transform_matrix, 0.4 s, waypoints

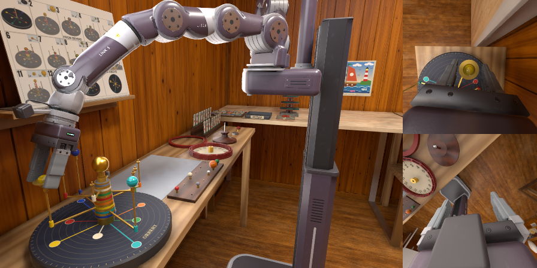R 177 -446 298, 0 0 -100, -47 -88 0, 94. L 459 681 197, 8 41 -91, 99 -17 1, 53. Base. Camera -37 1040 426, 33 -91 -24, -94 -34 0
right matrix: 0.881 -0.473 -0.001 0.177 -0.473 -0.881 0.000 -0.446 -0.001 0.000 -1.000 0.298; gripper: 0.094
left matrix: 0.152 0.985 0.077 0.459 0.897 -0.170 0.409 0.681 0.416 0.007 -0.909 0.197; gripper: 0.053
base: 0.000 0.000 0.000

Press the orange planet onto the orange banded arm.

right matrix: 0.881 -0.473 -0.001 0.177 -0.473 -0.881 0.000 -0.445 -0.001 0.000 -1.000 0.298
left matrix: 0.154 0.985 0.074 0.458 0.897 -0.171 0.408 0.682 0.415 0.004 -0.910 0.201
